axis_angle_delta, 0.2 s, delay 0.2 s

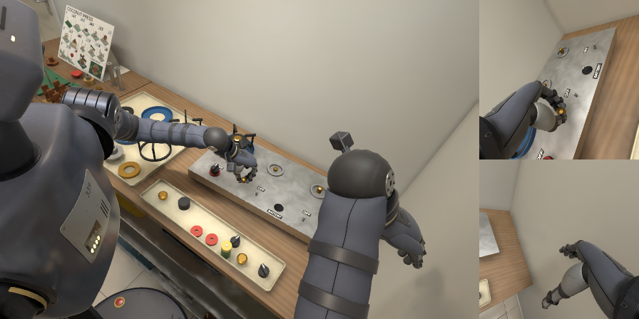R 607 -59 433, 0 0 -100, 100 0 0, 96, tips 15 -12 123, 21 106 124, 4 106 125, -13 107 122, -28 104 102. L 444 364 118, 0 -1 -100, -96 -27 0, 9, tips 15 -35 124, 24 -58 125, 6 -60 125, -11 -42 56, -22 -41 51. Base. Camera 323 -285 871, 10 70 -71, 99 -6 9

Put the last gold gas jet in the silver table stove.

right position: 0.0 0.0 0.0; rotation: 0.53 0.78 0.34 0.1
left position: 4.9 3.4 0.4; rotation: 0.01 0.00 1.00 27.9; gripper: 0.0; thumb: 0.1 -1.3 -0.4; index: -0.2 0.7 -0.3; middle: 0.0 0.6 -0.3; ring: 0.0 0.0 0.0; little: 0.1 0.0 0.0
base: 0.0 0.0 0.0
